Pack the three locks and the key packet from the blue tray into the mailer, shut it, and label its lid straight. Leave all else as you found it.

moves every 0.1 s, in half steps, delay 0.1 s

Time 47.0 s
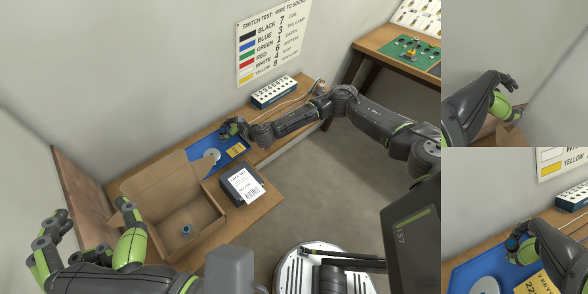C554 R492679399424564509511500599037t515521625i524570625m506575626r490540566l478539559e594636392 L459563272451527583587524544046t515484624i524423625m506423625r490460566l479461560e511618194

Rt502522494i499493498m500488496
Rt501519496m499486496r500500497l501500497
Rt501519496i499494499m499485496r500500497l501500498
Rr500500497l500500498
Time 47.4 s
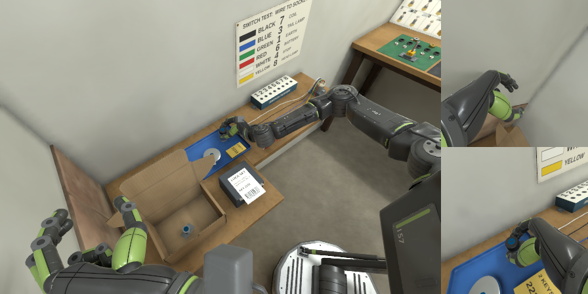C554 R492679399424564508511500599034t515524624i523569624m506577626r490540563l479539556e594636391 L459563272451527583587524544046t515484624i524423625m506423625r490460566l479461560e511618194

Rm500485495r500500497l500500498
Rr500500497l500500498
hold
Rt501519495r500501498l500501498
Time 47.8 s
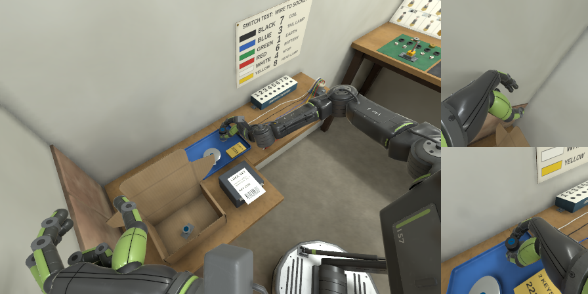C554 R492679399424564508511500599034t515524624i523569625m506576626r491540559l479540553e594636391 L459563272451527583587524544046t515484624i524423625m506423625r490460566l479461560e511618194

R498504500
hold
Rr499501499l500501499
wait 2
R502486500r500501499
R506468499
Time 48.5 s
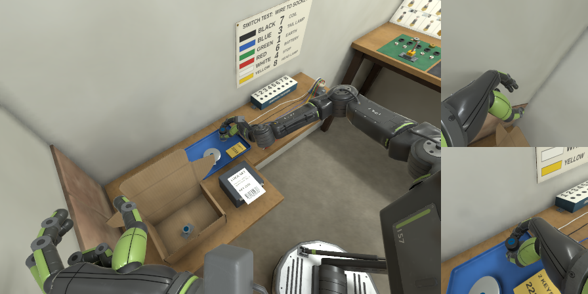C554 R492679399424564508511500599034t515524624i523569625m507576626r490541557l478541551e594636391 L459563272451527583587524544046t515484624i524423625m506423625r490460566l479461560e511618194

R511438493
R517420484500498500500
R517426459500492500500e537464516
R514444433500486500500
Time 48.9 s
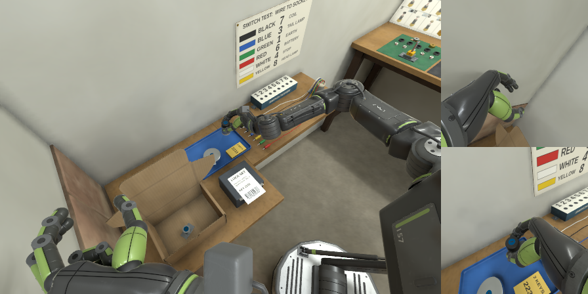C554 R496665397424564508510500600034t514524624i523569625m506577626r490542556l478541551e597632393 L459563272451527583587524544046t515484624i524423625m506423625r490460566l479461560e511618194

R511458413500482500500
R511466403500480500500
R508468399500480502500
R508470399500478502500e505488503
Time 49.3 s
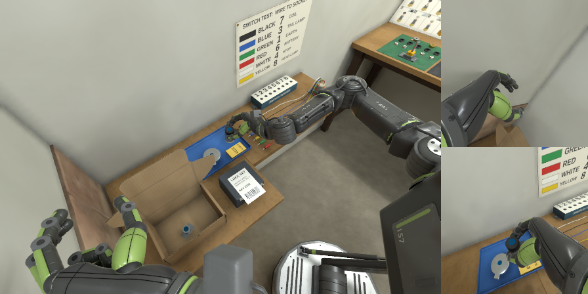C554 R499657380423564498498500600034t514524624i523569625m506577626r490542556l478541551e597628394 L459563272451527583587524544046t515484624i524423625m506423625r490460566l479461560e511618194

R503476396500478500500e491488498
R497480398500478500500e484496496
R487486398500478500500e473498490
R480494400500478500500
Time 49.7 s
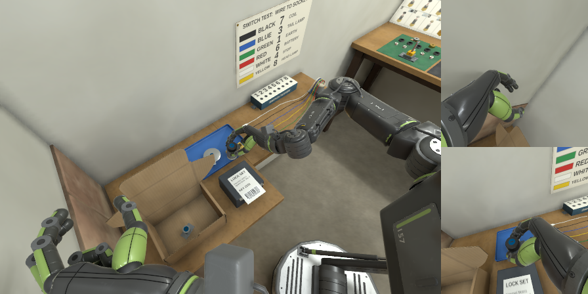C554 R500650355424563485480500598034t514524624i523569625m506577626r490542556l478541551e590628392 L459563272451527583587524544046t515484624i524423625m506423625r490460566l479461560e511618194

R473500398500478500500
R467504399500478500500
R461506400500476500500e459502475
R456506404500476500500t503518496m499484495r500501499e461500475
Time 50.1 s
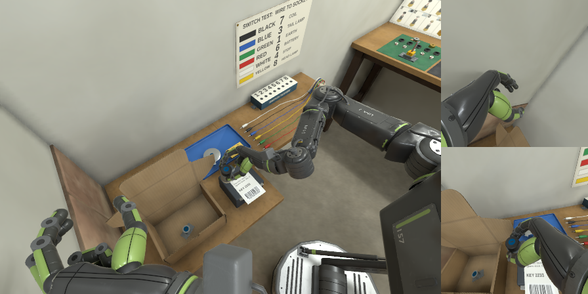C554 R495650332428563472464500593034t514524624i523569625m506577626r490542556l478541551e576630385 L459563272451527583587524544046t515484624i524423625m506423625r490460566l479461560e511618195

R448506414500476500500e464502472
R438508425500476500500e468502471
R425506436500476500500e473500476
R412508445501476498500e473498474
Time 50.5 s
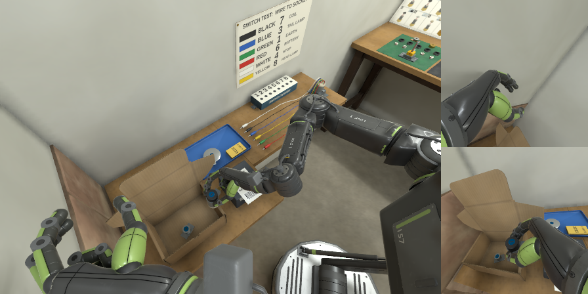C554 R483651313434563459447500585034t514523624i523569625m506576626r490543556l478541551e564630375 L459563272451527583587524544046t515484624i524423625m506423625r490460566l479461560e511617195

R405506455501476498500e475498473
R400508463500476500500e477494475
R406516470500480500500e479496474
R419526473500484500500e481506472
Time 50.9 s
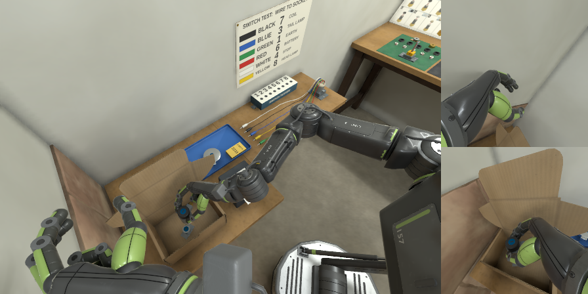C554 R463654303443565449433500574034t515523624i523569625m506576626r490543556l478541551e555630365 L459563272451527583587524544046t515484624i524423625m506423625r490460566l479461560e511617195

R439544478500488502500e491516482
R457562486500492500500
R473576492
R483580496
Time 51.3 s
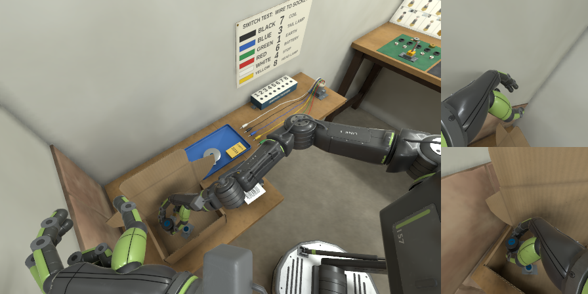C554 R452664298448565444427500568034t515523624i523569625m506576626r490543556l478541551e550633357 L459563272451527583587524544046t515484624i524423625m506423625r490460566l479461560e511617195

R489572497e511536501
R493556496e512526505
R496538499e511518510
R496522499t501514497i500496499m500488496e512510514
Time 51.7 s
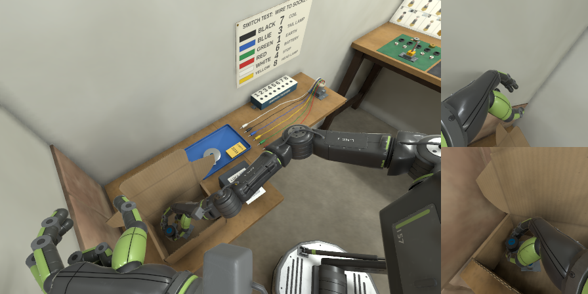C554 R450678297448565444427500568034t515523624i523569625m506576626r490543556l478541551e550641353 L459563272451527583587524544046t515484624i524423625m506423625r490460566l479461560e511617195

R496512499t500505499i500498500m500496499e510504516
R496506499t500499500i500501500m500501500
Rt500497500i500503500m500503500
hold
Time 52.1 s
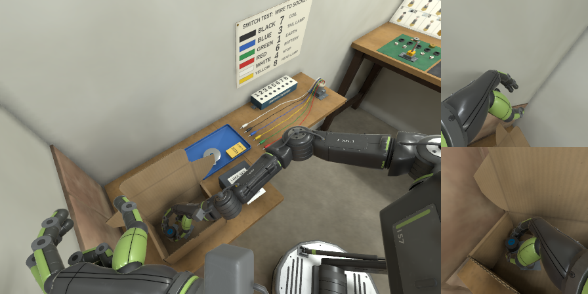C554 R450680297448564444427500568036t514522624i523570625m506577626r490543556l478541551e551642352 L459563272451527583587524544046t515484624i524423625m506423625r490460566l479461560e511617195

Rm500501500
Rm500498500
Rm500497500
hold
hold
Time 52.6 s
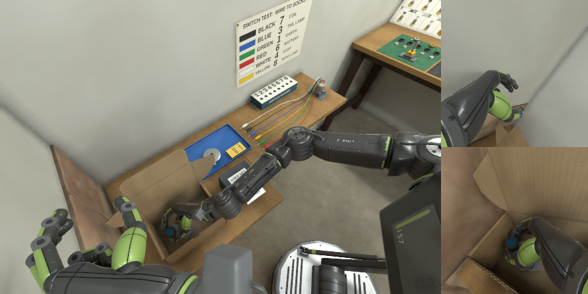C554 R450680297448565444427500568039t515520624i523572625m506577626r490543556l478541551e551642352 L459563272451527583587524544046t515484624i524423625m506423625r490460566l479461560e511617195

R498480499
R500456500
R508432506t500499500i500501500r500500501l500500501e510460541
R521424509502498500500i500502500r500499504l500500503e514450550
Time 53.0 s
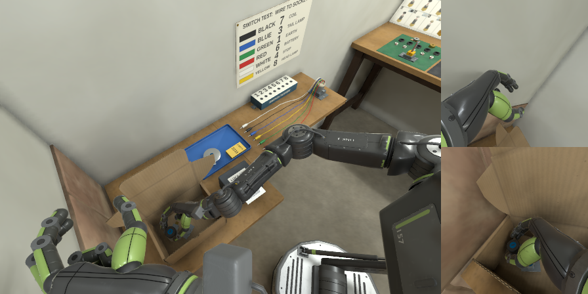C554 R450675297448564444427500568039t515520624i523572625m506576626r490543556l478541551e550640354 L459563272451527583587524544046t515484624i524423625m506423625r490460566l479461560e511617195

R547440507507494496500m500499499r500497505l500499503
R571470505511492493500r500498506l501498505
R586492506514490490500i501501500r500500504l500499503
R593502508516488490500i501501501m501500500r500500504l500500503e549480566
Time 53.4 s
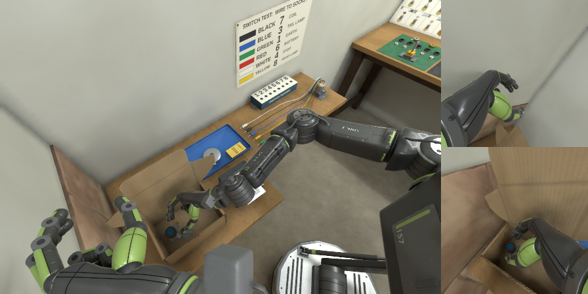C554 R459662299450567445425499566040t514519624i523574625m506575625r490541560l478541554e554632363 L459563272451527583587524544046t515484624i524423625m506423625r490460566l479461560e511617195

R591508519516488490500r500500502l500500502e553476565
R586508530514488488500r500500502
R577506545514488488500r500500502l500500501
R568504559514490490500l501500501
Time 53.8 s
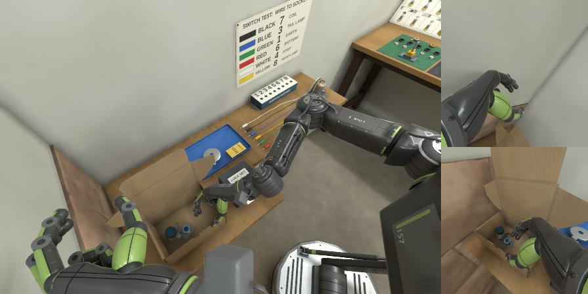C554 R482662304460577450419497559041t514519624i524575626m507575625r490540565l478540558e563628374 L459563272451527583587524544046t515484624i524423625m506423625r490460566l479461560e511618195

R559502572512490491500
R554500584512490491500t501494500i500506500m500505500e603474567
R548500585510492491500t501482500i500518500m500517500l500499501e605472559
R546502586510492491500t500476500i500523500m500524500e609476551
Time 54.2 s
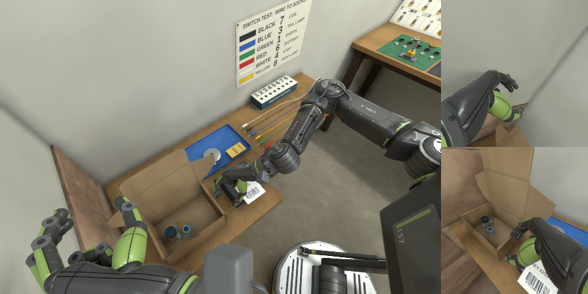C554 R497662320469584455415496553043t515518624i524576626m507576625r490540566l479540559e579623387 L459563272451527583587524544046t515484624i524423625m506423625r490460566l479461560e511617195

R535504584511490493500t500481500i500518499e605484540
R521504584511490493500e592488529
R499510579513492493500e566492519
R481512575513492493500e544492512
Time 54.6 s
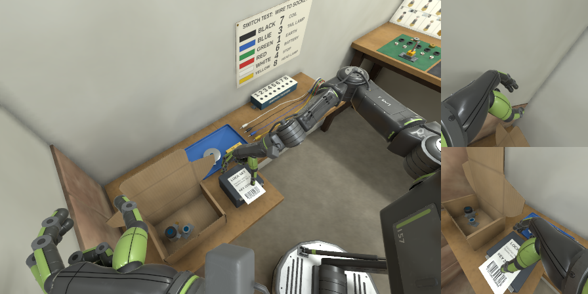C554 R506662340476589460412497547090t515494624i524599625m507599625r490540566l479539560e596620394 L459562272451527583587524544046t515484624i524423625m506423625r490460566l479461560e511618194

R462516573510492491500
R445518571511492493500
R434518568513492493500
R434520566513494493500
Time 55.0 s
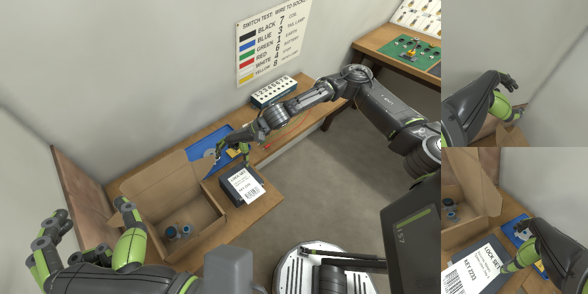C554 R499665357483593467409498540091t515493624i524600625m507600625r490540566l479539560e596619394 L459563272451527583587524544046t515484624i524423625m506423625r490460566l479461560e511618194

R433520564511494495500
R439520560511492495500
R453514544509494496500e482498492
R469510526
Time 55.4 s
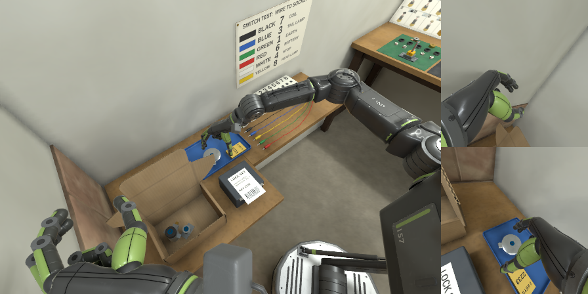C554 R487669370489596473407500536091t515493624i524600625m507600625r490540566l479539560e585619390 L459563272451527583587524544046t515484624i524423625m506423625r490460566l479461560e511618194

R484504512
R494504501502500500500
R498502499
hold
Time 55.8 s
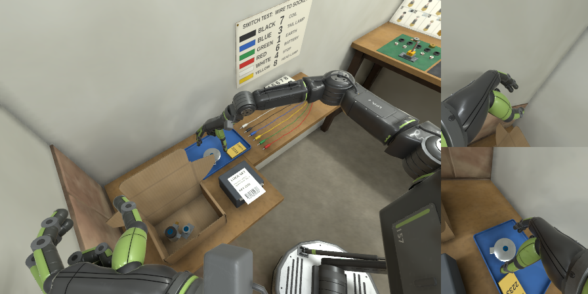C554 R482671375491597476406500534091t515493624i524600625m507600625r490540566l479539560e582619389 L459563272451527583587524544046t515484624i524423625m506423625r490460566l479461560e511618194

R498504499
R495516497
R491532498
R489548497
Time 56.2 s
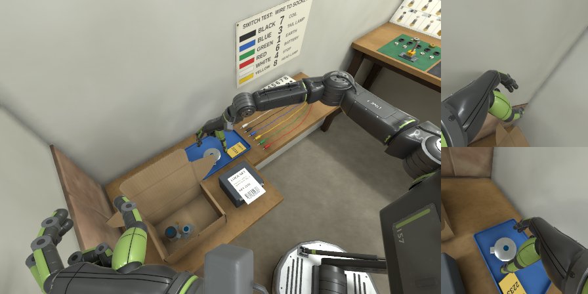C554 R482673375491597476406500534091t515493624i524600625m507600625r490540566l479539560e582620389 L459563272451527583587524544046t515484624i524423625m506423625r490460566l479461560e511618194

R489554497
R493548496
R495536497
R498524499
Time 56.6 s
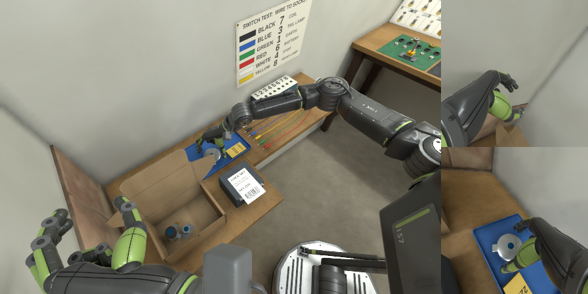C554 R480683374492597476406500533091t515493624i524600625m507600625r490540566l479539560e580624387 L459563272451527583587524544046t515484624i524423625m506423625r490460566l479461560e511618194

R498516499
R497510497
hold
hold
